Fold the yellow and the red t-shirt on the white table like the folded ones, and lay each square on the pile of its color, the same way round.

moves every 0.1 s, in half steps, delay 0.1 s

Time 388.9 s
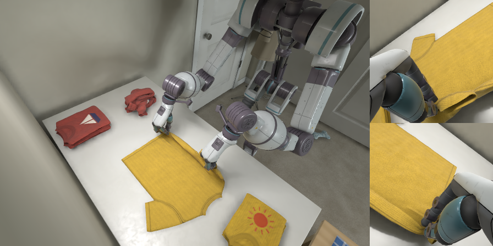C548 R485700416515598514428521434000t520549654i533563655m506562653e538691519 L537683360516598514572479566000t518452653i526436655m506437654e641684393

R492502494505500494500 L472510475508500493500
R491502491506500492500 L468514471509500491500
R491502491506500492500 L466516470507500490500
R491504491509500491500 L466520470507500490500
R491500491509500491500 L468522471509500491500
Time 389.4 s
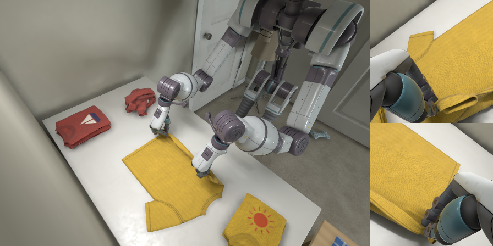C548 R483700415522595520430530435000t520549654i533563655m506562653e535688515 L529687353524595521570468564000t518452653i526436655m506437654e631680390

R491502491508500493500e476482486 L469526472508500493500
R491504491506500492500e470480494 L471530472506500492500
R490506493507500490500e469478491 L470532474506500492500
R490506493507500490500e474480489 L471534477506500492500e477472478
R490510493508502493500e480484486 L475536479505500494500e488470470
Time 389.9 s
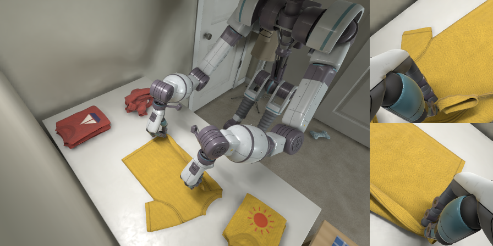C548 R481701413530591527433540438000t520549654i533563655m506562653e528683510 L521694346532590529566457561000t518452653i526436655m506437654e621673387

R491508491508502493500 L478536476504500495500e486474478
R493512492506500492500 L480536481506500496500
R490512493505500494500 L483532485504500497500
R492510494504500495500 L488526492502500496500
R495506496 L492516494
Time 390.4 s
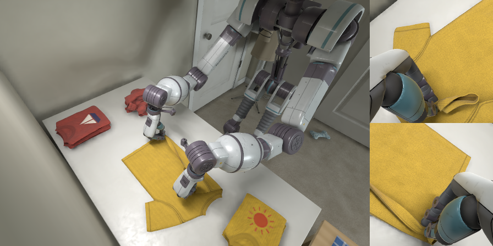C548 R479704411536587533436549441000t520549654i533563655m506562653e525679505 L516703341537587533564450559000t518452653i526436655m506437654e615667382

R499502497501500498500
hold
hold
hold
R498500499498500504500i495481492 L500500500499500502500
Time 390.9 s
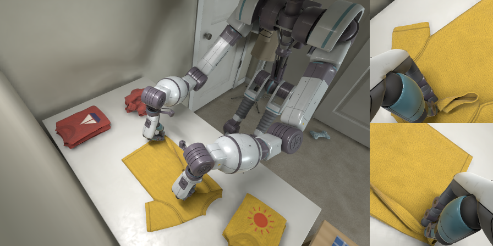C548 R479704410537586534436550441000t520549654i533563655m506562653e524678504 L516705340537587533564450559000t518452653i526436655m506437654e614666382

R498498499496500505500t503518493i496489495m500501499 L500500500498500504500t505482493i503513495m500501498
R500498500496500505500t502499498i496506500m500512501 L502500501496500505500t504501498i503496499m499489500
R500498500496500505500t502486500i497516500m500513501 L502500501496500505500t503514500i502484500m500485500
R498500499496500505500t504484500i499520501m501515501 L501500503496500505500t502517501i501482501
R498500499496500505500i499517500m500511501 L500502500496500505500t501515501i501484500m500489501
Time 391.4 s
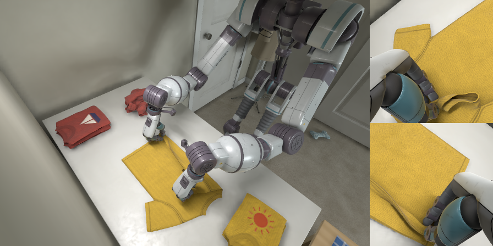C548 R478704410534589531435546440003t520546653i530566656m506572654e525679506 L516705340534589531565454560005t521455652i529431654m506428654e616668383

R498500499t500495500i500509499 L500502500496500505500t500506500i501494499
R496500498496500505500i500502499 L498500499497498505500t500501500
R494500495494500508500 L494500495495500506500t500499500
R492500494490500511500 L491500491491500509500
R489498490489500513500 L489502490489500513500
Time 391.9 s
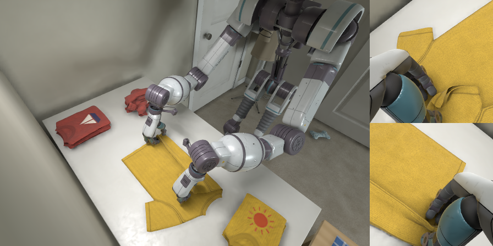C548 R477704409529592526432539438029t521533653i530582655m506583655e526681508 L515705339529592526568461562030t521468653i530417654m506417655e619669384

R488500488487500514500 L488502488488500514500
R487500485487500514500 L485502486487500514500
R483500485487500514500 L481500484487500514500
R478500480486500515500 L480500481487500514500
R475502479486500515500 L479500479488500514500
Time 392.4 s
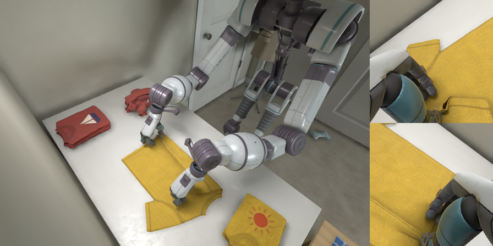C548 R472704405517597515428523434029t521534653i530582655m506583655e527683511 L510705335518597515572477566030t522467653i530417654m506417655e622672385

R474500476487500514500 L477500480488500514500
R473498473489500513500 L476498477487500514500
R471492472490500511500 L472492475488500512500
R469484472490500511500 L472484475490500511500
R469476472491500509500 L472476475493500510500
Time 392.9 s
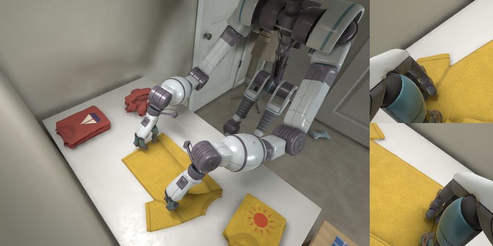C548 R464703397506600505427507433029t521534653i530582655m506583655e528683511 L503704328506600505574492567030t522467653i530417654m506417655e623673385

R473472473494500508500 L476474477494500508500
R478476480495500506500 L482476482495500506500
R487486489 L489484490496500505500
R494494495
L498498499
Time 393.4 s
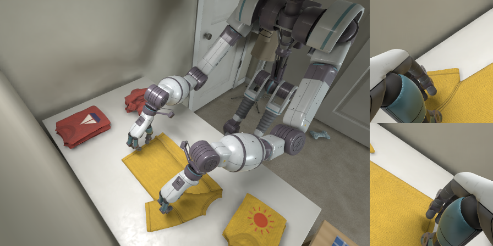C548 R459698392501600501426501432029t521534653i530582655m506583655e525680507 L497699324501600500574499567030t522467653i530417654m506417655e620670384

hold
hold
R496500498t500499500i500501500m500501500 L496500498t500502500i500498500m500498500
R492500494 L490500493m500497500
R484502488 L480500486t500502500
R478502482t500499500 L474500480
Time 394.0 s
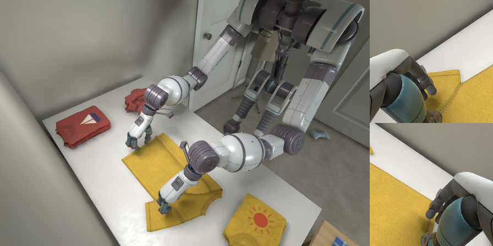C548 R457697391500600500426501432030t521533653i530583655m506583655e525679506 L496699323500600500574500567033t521469653i530415654m506415655e619669384

R475504479 L469502478
R473502478499500502500 L467502477
R475506479 L469502478
R477504480 L469502478
R478506480 L470504479
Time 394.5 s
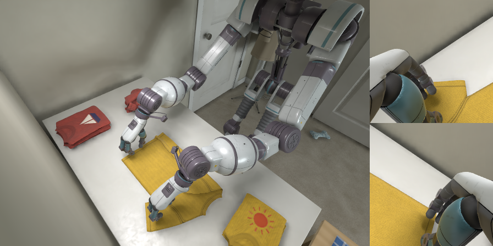C548 R451698386500600500426500432031t521532653i530583655m506584655e522676501 L488699317501600500574499567035t521469653i530415654m506414655e610663382

R478508482 L472506480
R478510482e476480495 L474510480
R480516481e467474504 L472512480
R480522486e479482501 L476520481
R486526488 L478526485
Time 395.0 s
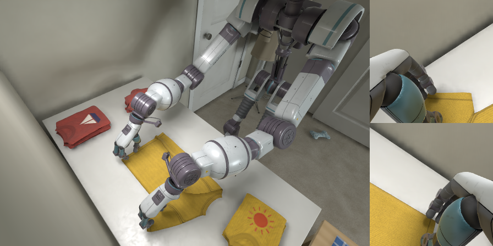C548 R445701380500600501426500432031t521532653i530583655m506584655e517670497 L481702311501600501574499567035t521469653i530415654m506414655e601656382

R494528495 L490534493
R499524497 L495528497
R500518500 L500520500
R500512500 L500514500
R500504500
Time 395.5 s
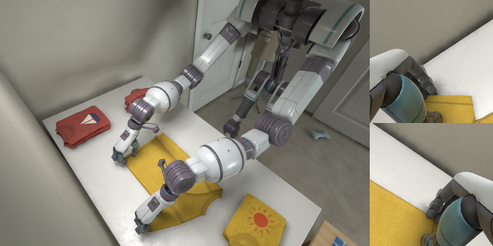C548 R443708379500600500426500432031t521532653i530583655m506584655e517670496 L478709309500600500574500567035t521469653i530415654m506414655e597653383

L500504500
hold
Ri500501500
Rt500501500i500498500m500498500 Lt500498500m500502500
R502504501t500505500i500495500m500495500 L504504502t500495500i500504500m500505500
R505504504m500495500 L505504503
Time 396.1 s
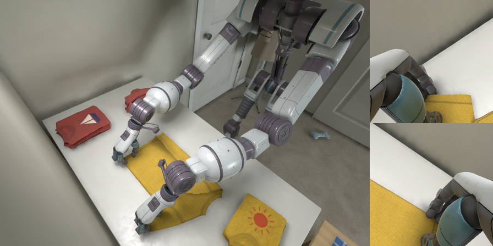C548 R443708379500600500426500432029t521533653i530583655m506583655e517670496 L478709309500600500574500567033t521469653i530415654m506415654e597653383

R506504505i500494500m500495500 L507504504t500495500m500505500
R505504504t500504500i500494500m500495500 L507504504t500496500i500504500m500505500
R505504504t500503500i500494500m500495500 L505504503t500497500m500505500
R505504507t500503500i500494500m500495500 L505504503t500497500i500504500m500505500
R505504507t500503500i500494500m500495500 L506504505t499497500i500504500m500505500
